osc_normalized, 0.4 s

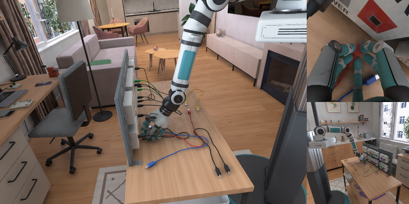R 563 425 822, 51 35 -79, 35 -92 -18, 25, tips 0 -21 147, 20 -7 146, 12 17 146, -11 16 145, -18 -7 146. Base. Camera 146 1029 1410, 45 -75 -48, -88 -47 -9

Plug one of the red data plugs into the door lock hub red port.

[0.000, 0.002, -0.006, 0.000, 0.000, 0.000, 0.79, 0.000, 0.032, 0.000, -0.024, 0.009, 0.002, -0.021, -0.023, 0.001, 0.017, -0.023, -0.002, 0.025, 0.011, 0.002, 0.000, 0.000, 0.000]
